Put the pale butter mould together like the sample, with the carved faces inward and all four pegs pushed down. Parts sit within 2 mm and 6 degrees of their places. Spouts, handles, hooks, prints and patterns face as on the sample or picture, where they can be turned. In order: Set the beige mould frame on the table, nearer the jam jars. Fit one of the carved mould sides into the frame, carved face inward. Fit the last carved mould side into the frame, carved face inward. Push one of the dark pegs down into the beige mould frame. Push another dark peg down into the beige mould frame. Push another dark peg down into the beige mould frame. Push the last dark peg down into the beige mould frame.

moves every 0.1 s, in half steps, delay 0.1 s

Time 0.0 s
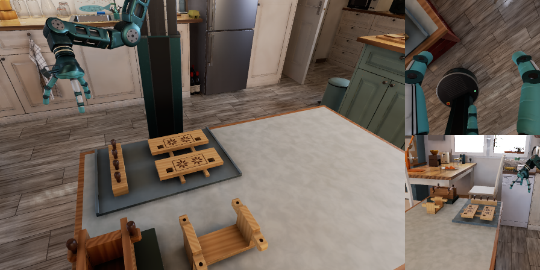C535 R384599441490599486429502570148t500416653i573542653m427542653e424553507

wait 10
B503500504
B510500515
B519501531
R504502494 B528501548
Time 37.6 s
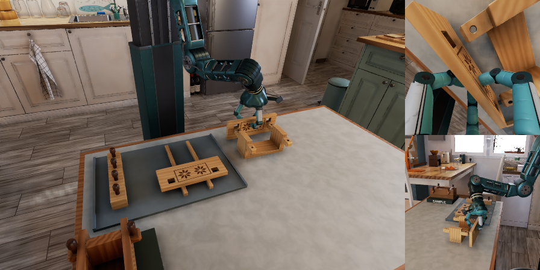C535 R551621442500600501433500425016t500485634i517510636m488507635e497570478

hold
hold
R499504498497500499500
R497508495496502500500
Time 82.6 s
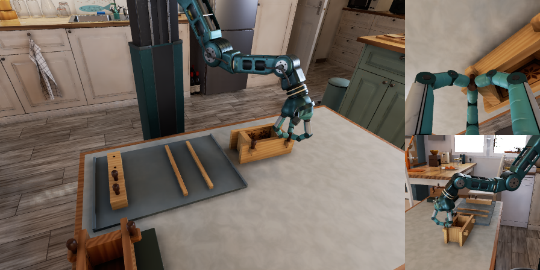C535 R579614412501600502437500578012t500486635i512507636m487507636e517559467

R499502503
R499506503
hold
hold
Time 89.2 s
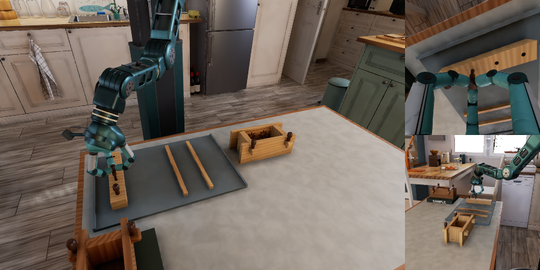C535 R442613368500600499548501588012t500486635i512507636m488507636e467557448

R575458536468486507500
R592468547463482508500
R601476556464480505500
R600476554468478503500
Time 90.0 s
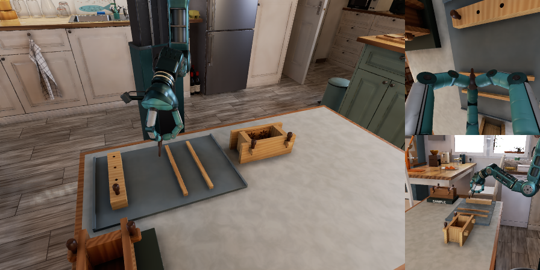C535 R476599385498591459525540588012t500486635i512507636m488507636e480574487

R596486556500474500500
R595488557504474500500
R595490557510474502500
R595490557514474502500
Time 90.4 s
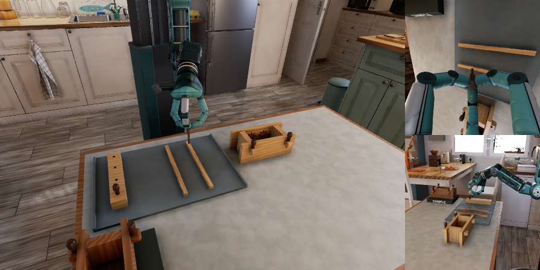C535 R496596396505590457509542590012t500486635i512507636m488507636e480575497

R594492560520474503500
R594494560522472504500
R592496561527472509500
R592500561531474511500
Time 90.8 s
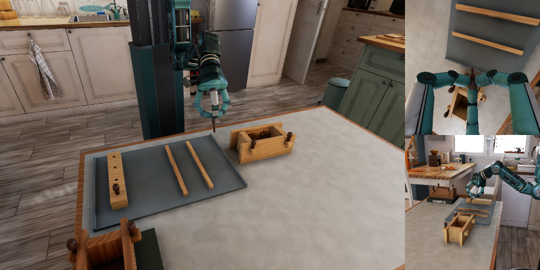C535 R515594409509595470490531594012t500486635i512507636m488507636e481575496

R586504557533476512500
R576508551531480513500
R556518539526484511500
R537528528518490509500
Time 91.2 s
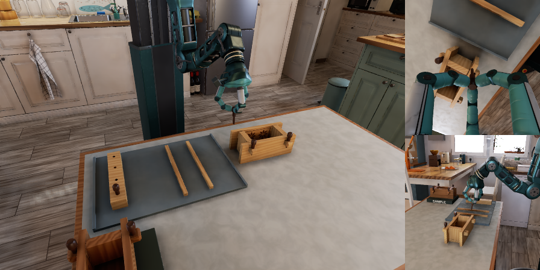C535 R532595422504600491472509596012t500486635i512507636m488507636e489573487

R517530516511496503500
R507522505
R500512500
R499504498
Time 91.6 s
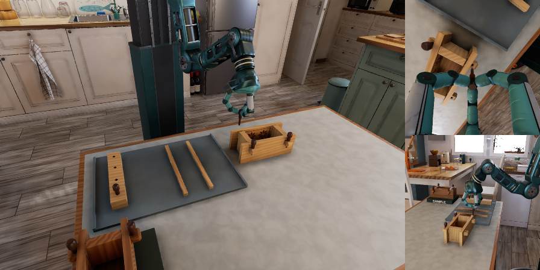C535 R537600426500600500468500595012t500486635i512507636m488507636e492573486

hold
hold
R503510501501498502500
R503520501
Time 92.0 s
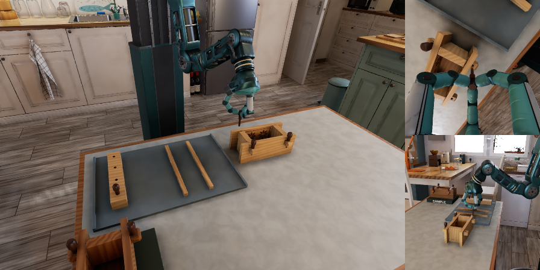C535 R537601426500600500468500595012t500486635i512507636m488507636e491573486

R503524501
R500522500
R500520500
R498518501
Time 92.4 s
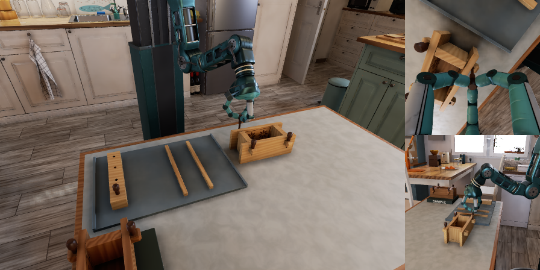C535 R537606426499600501467499594012t500486635i512507636m488507636e491573487

R499518503496500497500
R498520505494500496500
R497522508487500496500
R497526511484500495500
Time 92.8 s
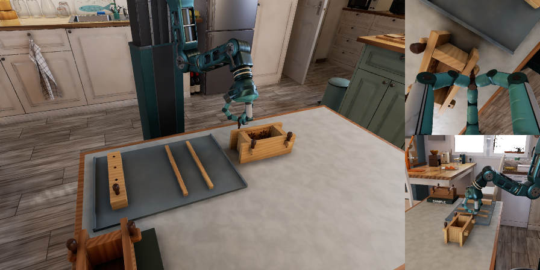C535 R537608426501600497467503594012t500486635i512507636m488507636e489573489

R497528508487500497500
R498528505495500498500
R500528500500500500500
R499528498505500502500
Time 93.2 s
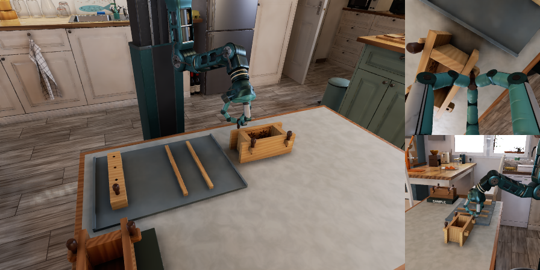C535 R537611427504599489467512594012t500486635i512507635m488507636e484574494

R499530498509502504500
R499530498512500505500
R501528497513500504500
R498528496513500504500
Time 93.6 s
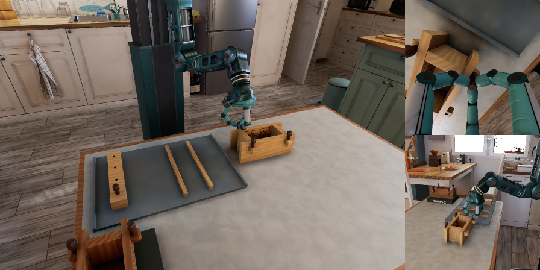C535 R537614427502600494467506594012t500486635i512507635m487507635e485574493

R499528498
R499524498506500504500
R501514497
R501504497506500504500
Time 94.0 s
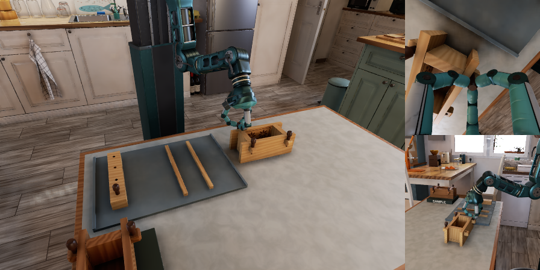C535 R537614427501600498467502594012t500486635i513507635m487507635e487574490

R503500496
R501498497
R500502500
R500506500
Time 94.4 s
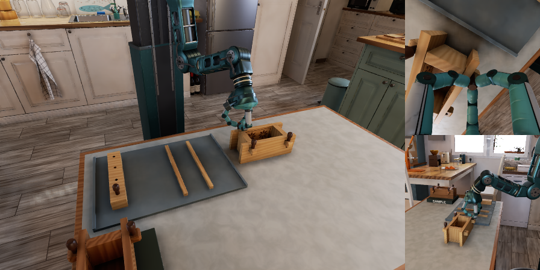C535 R537614426500600501467499594012t500486635i512507635m488507635e488574489

hold
R500506500
hold
hold
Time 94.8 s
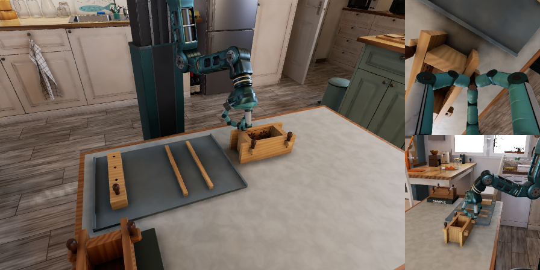C535 R537614426500600500467500594012t500486635i512507635m487507635e488574489

R500502500t500509494i488493491m513493491
R500496500t500500499i499500500m501500500
R499490498t500499500i501500500m499500500
R499480498t500498500i501501500m499501500
R495464496497502499500t500498500i502501500m498501500
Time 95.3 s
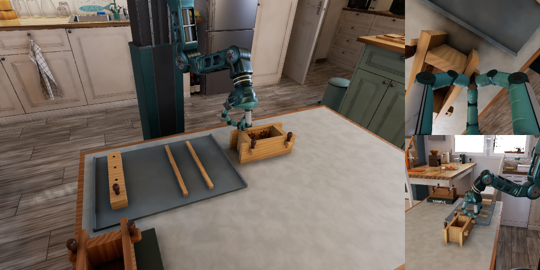C535 R537613426500600501467499594014t500485635i513508636m487508636e488574489

R487452489494504496500t500497500i502501500
R467456470485510492500t500491500i508504500m493504500
R445468450477518487500t500492501m493504500
R429480435470522486500
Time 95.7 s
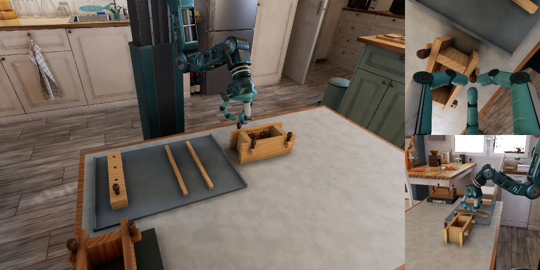C535 R534605423503600495471505595020t500481635i516509636m484509636e488574489

R419486429468524485500i503502501
R415494427469526487500
R415500427472526490500
R415504427477526494500
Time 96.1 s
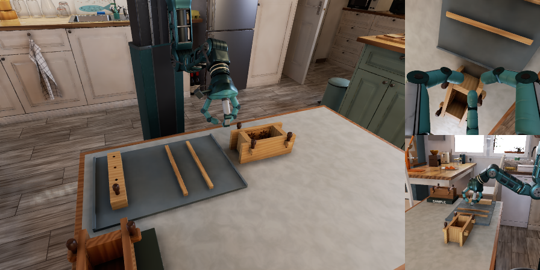C535 R519601408510596474489528595033t500475636i521512636m479512636e482574495

R413506428480526497500
R412508426483526497500
R412508428488524499500
R412508428496524500500
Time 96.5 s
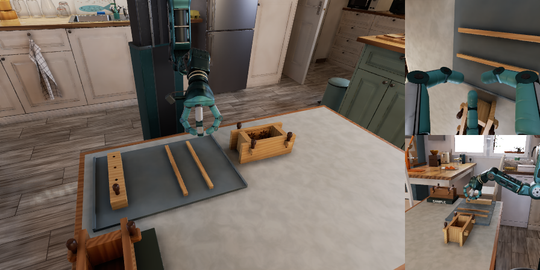C535 R501602393508591459507541591033t500475636i522512637m479512636e481574494

R412510428500524500500
R411512427506524499500
R412512428513524500500
R410512429521524501500
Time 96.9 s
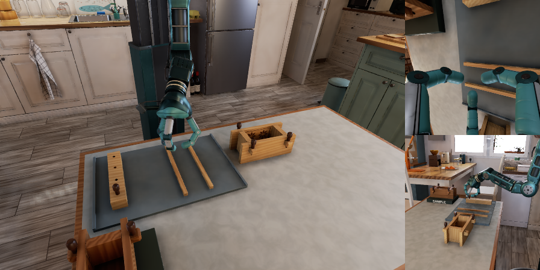C535 R482604378502591458523541588033t500475636i522512637m479512636e481573482

R408514430527524500500
R407514433532522497500
R408514435535520498500
R419514447534516496500
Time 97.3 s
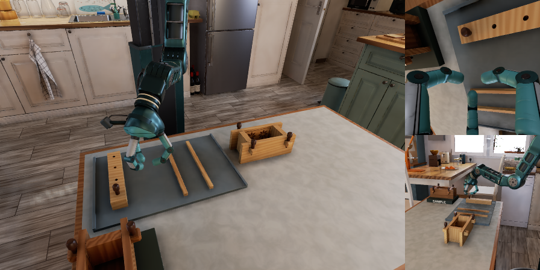C535 R463608364497597475538524590033t500475636i522512637m479512636e477565459

R431518461531512495500
R447526476524510494500
R469540487513506498500
R488548499506502499500
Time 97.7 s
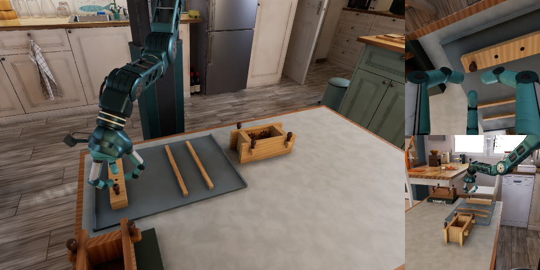C535 R449611355500600497547503588033t500475636i522512637m479512636e469548437

R499540503
R501522502
hold
R501504502
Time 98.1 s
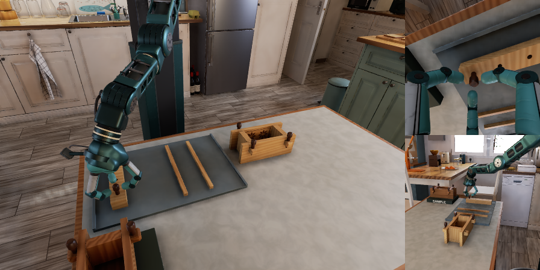C535 R447619355500600500548500588033t500475636i522512637m479512636e467542433

hold
hold
R500502500500502500500
R499504503
hold
